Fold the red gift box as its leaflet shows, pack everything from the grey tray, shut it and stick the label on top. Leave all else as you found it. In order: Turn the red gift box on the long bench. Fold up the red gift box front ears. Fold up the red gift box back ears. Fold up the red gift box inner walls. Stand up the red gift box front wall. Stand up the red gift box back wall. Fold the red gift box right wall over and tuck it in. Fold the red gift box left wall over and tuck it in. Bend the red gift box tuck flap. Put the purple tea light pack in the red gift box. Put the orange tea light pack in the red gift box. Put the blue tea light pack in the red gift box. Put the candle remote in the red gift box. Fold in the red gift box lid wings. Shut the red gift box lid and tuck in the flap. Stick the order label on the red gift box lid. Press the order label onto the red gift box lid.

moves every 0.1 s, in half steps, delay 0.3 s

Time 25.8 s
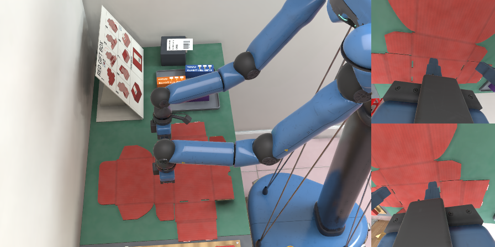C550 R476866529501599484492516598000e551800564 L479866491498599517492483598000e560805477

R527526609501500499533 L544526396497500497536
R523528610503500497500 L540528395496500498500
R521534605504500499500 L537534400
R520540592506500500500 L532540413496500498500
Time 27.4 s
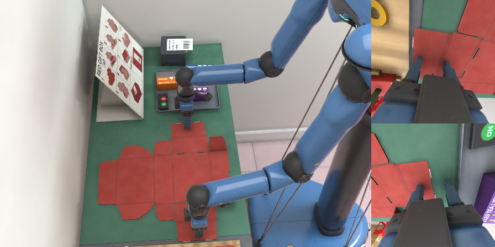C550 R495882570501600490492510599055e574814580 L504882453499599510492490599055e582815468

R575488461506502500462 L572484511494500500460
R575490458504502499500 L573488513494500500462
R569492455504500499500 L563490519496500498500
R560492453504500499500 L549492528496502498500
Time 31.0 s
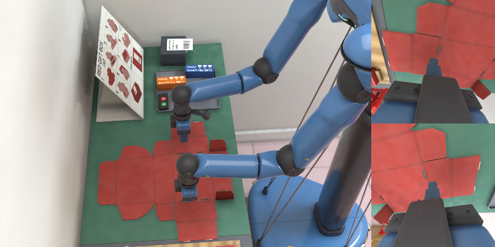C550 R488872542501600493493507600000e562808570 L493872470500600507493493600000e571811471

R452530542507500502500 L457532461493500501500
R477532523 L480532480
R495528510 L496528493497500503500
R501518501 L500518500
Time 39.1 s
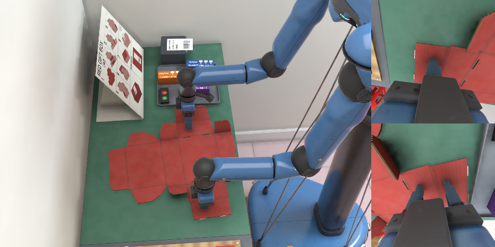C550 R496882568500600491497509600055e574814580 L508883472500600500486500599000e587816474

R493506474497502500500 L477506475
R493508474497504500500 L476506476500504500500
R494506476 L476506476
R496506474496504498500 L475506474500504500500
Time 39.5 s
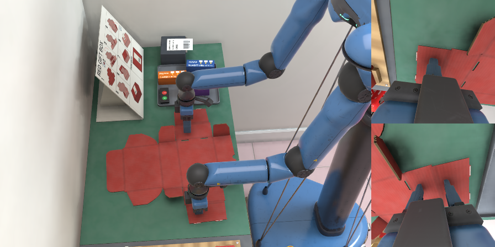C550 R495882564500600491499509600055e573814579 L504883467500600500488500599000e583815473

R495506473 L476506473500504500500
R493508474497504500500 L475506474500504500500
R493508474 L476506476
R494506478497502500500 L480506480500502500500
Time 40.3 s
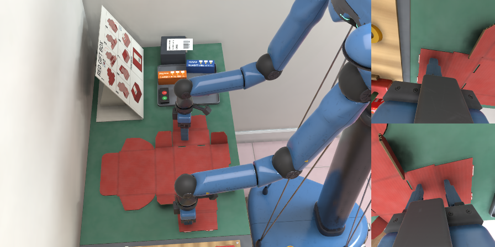C550 R493882555499600491504509600055e570813575 L495883457500600501493499600000e572811469

R496484504500498500460 L497486500
R491464511501496499460 L491470502
R474462513503494500460 L477470507
R459472515506494500500 L467482514500502500500
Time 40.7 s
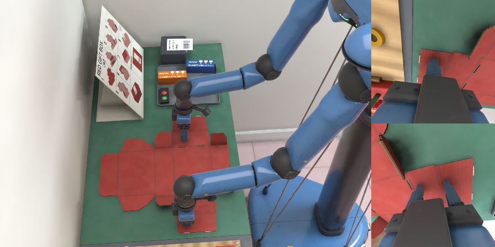C550 R492882554499600491504509600055e570813575 L494883457500600501494499600000e572811469

R451478514506496500500 L456490517
R446484511506496500460 L452496518
R446488502506494500471 L452498518
R452488491506494500500 L456498520
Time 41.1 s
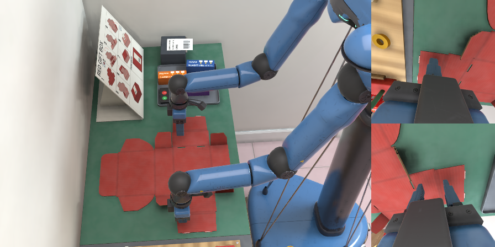C550 R487875556500600494500506600043e565811575 L490878458500600501494499600000e568809469

R463490477506494500500 L469498522
R475494466506496500500 L481498527
R489494467 L493496528
R498492467 L497492521
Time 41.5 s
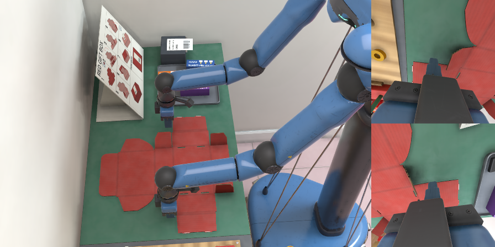C550 R474872556500600498496502600000e551802572 L479877463500600500494500600000e556802470

R502490469496500501500 L502486520
R503488468490500501500 L500478521
R504490465489500499500 L500474527
R502494463489500499500 L498474531
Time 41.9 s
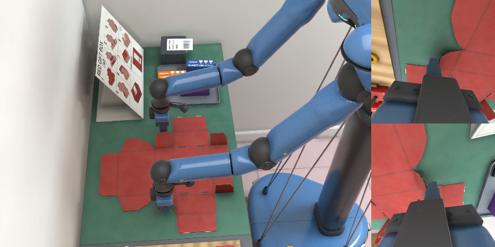C550 R472871550500600500495500600000e549800569 L477877467500600500494500600000e555801472

R501498467489500499500 L498478537506500500500
R502502472490500498500 L497484542511500501500
R501504477492500499500 L497492545514500501500
R501504480493500501500 L499498547516500500500
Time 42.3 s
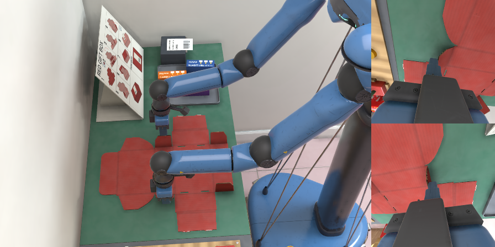C550 R473869541500600492495508600000e549800567 L477871474500600501494499600000e556802474

R503506482493500501500 L499504541514500501500
R502508485494500500500 L498508534513500502500
R501506492496500498500 L499508520508500501500
hold
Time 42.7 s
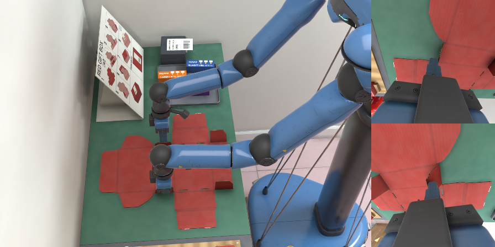C550 R473870537501599487495513599000e548799567 L476869483500600510494490599000e556802476

R500498500 L500500500
hold
R501500499
R501512492496500501500 L500500500496500501500
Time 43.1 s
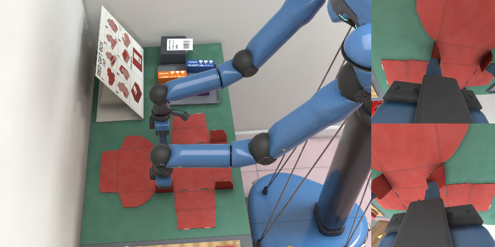C550 R473871535501599483495517598000e548799566 L476870487499599516494484599000e555802476

R501526483492500499500 L499500501492500499500
R500534482494500500500 L498500504
R500534484 L499502508500500500500
R501530489 L499504514506500500500
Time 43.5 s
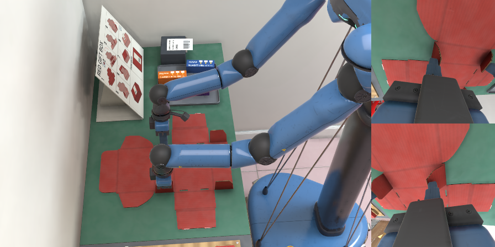C550 R473872534501598482495518598000e548799566 L476870487499599515494485599000e556802476

R501524492 L500508521508500501500
R502518496 L500516527511500501500
R501510499 L500524530511500501500
R500508500 L500526527
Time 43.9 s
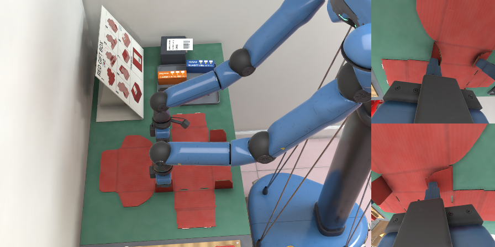C550 R473879531501598480495520598000e545796565 L475871489499599514494486599000e555801477

L499528523
L498530513
L497530503
L497524500
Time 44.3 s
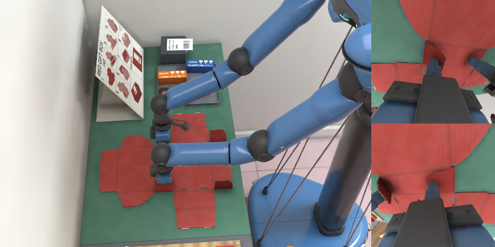C550 R473881530501598480495520598000e543794564 L476875495499598521495479598000e554800478

R501504501 L499512499
R499478508503500500500 L499478499497500500500
R500446516506500500500 L500442497494500500500
R515422516506500500500 L514420501493500501500
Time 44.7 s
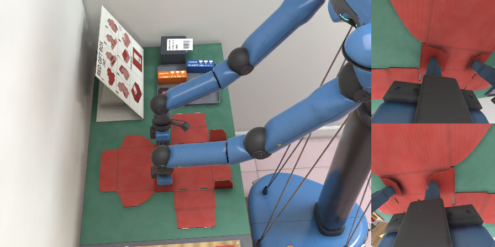C550 R473881530501598480495520598000e543794564 L475881497499598521495479598000e551798479

R534418518506500500540 L533416501494500500540
R561446526506500500540 L563446487496500498540
R580482542504500499540 L584482468497500500540
R571508568503500500540 L577508439497500500540
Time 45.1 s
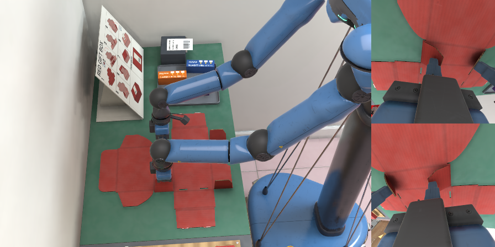C550 R475869533501599483495517598000e552802567 L477869496499599517495483598000e558804479

R548516591503500500540 L556518416496500498536
R532522603503500497540 L541524402
R525524606503500497527 L536524399497502497500
R523528605504500499500 L534526400496500498500
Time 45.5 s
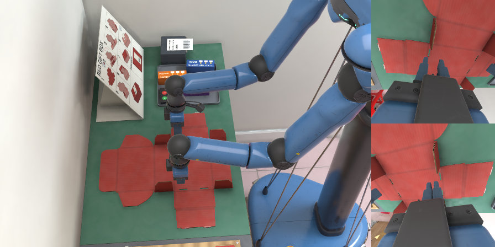C550 R489865545500599486495514599021e568812574 L492865487498599514494486599041e574812475

R523530595506500500500 L533530407
R516534566 L522536435497500500500
R509538535503500500500 L512540465
R502528514 L504528486497500500500
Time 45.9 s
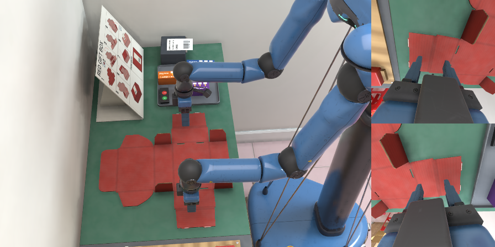C550 R494870565501599488495512599055e573814580 L499870467500599513494487599055e579814471

hold
hold
hold
hold
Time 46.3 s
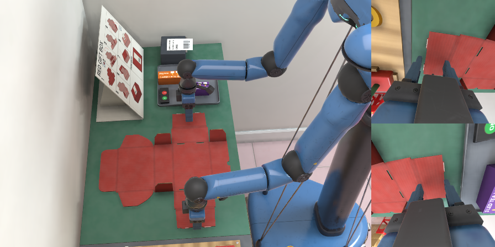C550 R496878575501599489495511599055e576815582 L503877458500599511494489599055e581814468

hold
hold
R503498500
hold
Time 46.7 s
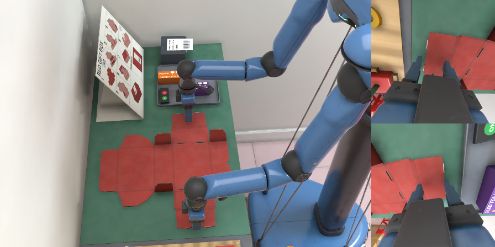C550 R496878575501599490495510599055e576815582 L503878458500599511494489599055e581814469

hold
hold
R500514506 L500512506
R498526510 L498524507499500501500
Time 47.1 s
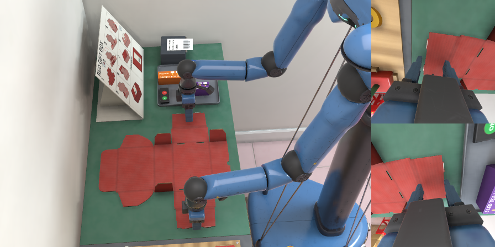C550 R496877575501599490495510599055e576815582 L503878458500599511494489599055e581814469

R498526507 L498524504
R499518501 L500518503
R502510496 L500510506
R501502492 L501502507
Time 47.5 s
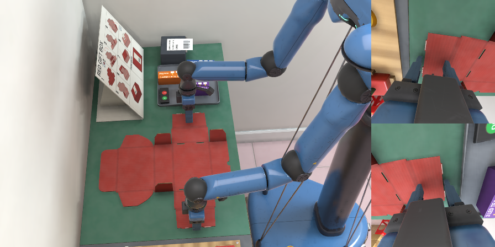C550 R496881576501599490495510599055e576815582 L502881459499599510495490599055e581814469

R501502489 L499502508
R501500489 L499500508
R501492492 L499492508
R501482492 L499482508
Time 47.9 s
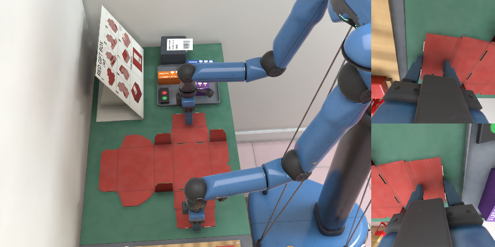C550 R496883575500600490495510599055e575815582 L502883460499600510495490599055e581814469

R502472487 L499472511
R503466482 L500466518
R503462473 L500462527
R502462466 L499462533
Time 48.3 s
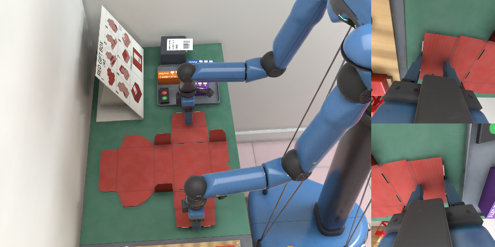C550 R496879574500600491495509599056e576815582 L502879461499600509494491599056e581815470

R503468458 L499468541
R504474453 L499474547504502499500
R504490465 L499490535
R503504482
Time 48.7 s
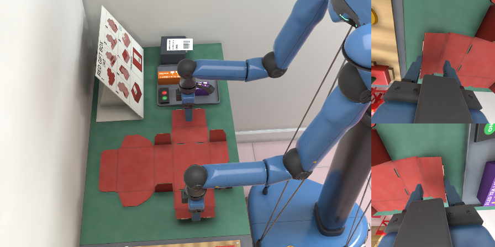C550 R496870570500600492495508600057e576815580 L502870465499600508494492600057e582815471

hold
R502510493
hold
R501508486 L499506514507500499500
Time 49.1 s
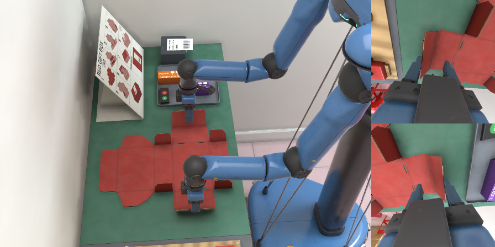C550 R497868566500600492495508600056e576815579 L502868469499600508495492600056e581815472

R502500466490498498500 L498498534510500499500
R503498449487498498500 L498498549511500501500
R503504444487500498500 L497504554513500499500
R503512446489500499500 L498512552511500498500
